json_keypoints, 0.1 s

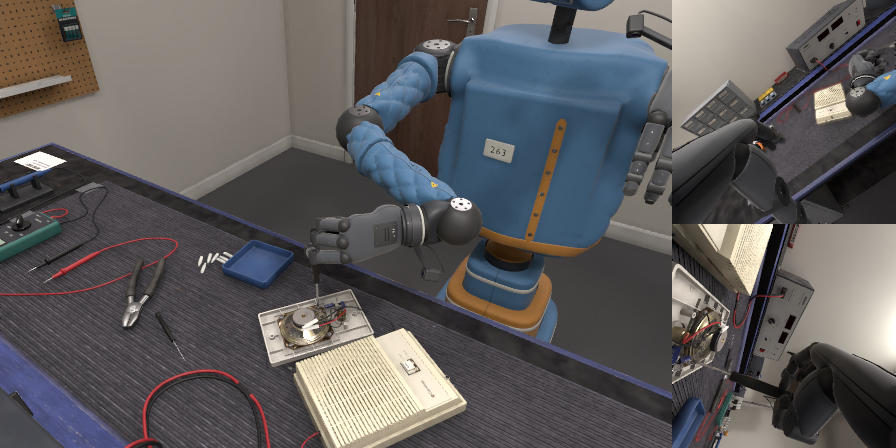R 652 -185 143, 8 -97 -23, 96 2 27, 0, tips 17 34 108, 25 55 109, 6 45 64, -14 43 56. L 439 202 280, 0 0 -100, -100 0 0, 96, tips 17 13 122, 29 -106 123, 6 -107 125, -18 -107 121. Camera 1105 159 548, -69 -46 -55, -55 83 0
{"right": {"points": [642.4, -69.0, 170.8, 642.5, -185.5, 140.4, 661.8, -185.1, 145.7], "thumb": [17.0, 34.3, 107.9], "index": [24.7, 55.3, 109.1], "middle": [5.6, 44.7, 63.7], "ring": [-13.6, 43.2, 56.4]}, "left": {"points": [439.4, 202.1, 399.9, 381.0, 202.1, 280.1, 497.0, 202.2, 279.7], "thumb": [16.9, 12.6, 122.0], "index": [29.1, -106.0, 123.5], "middle": [5.6, -106.9, 124.6], "ring": [-18.0, -107.0, 121.0]}}

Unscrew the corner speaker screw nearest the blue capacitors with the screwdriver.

{"right": {"points": [641.8, -69.1, 172.7, 642.0, -185.6, 142.3, 661.3, -185.3, 147.6], "thumb": [20.0, 41.3, 104.9], "index": [24.2, 47.3, 104.1], "middle": [5.6, 44.7, 62.7], "ring": [-13.5, 43.3, 56.4]}, "left": {"points": [439.0, 202.2, 400.0, 380.8, 202.3, 280.1, 496.8, 202.4, 279.9]}}
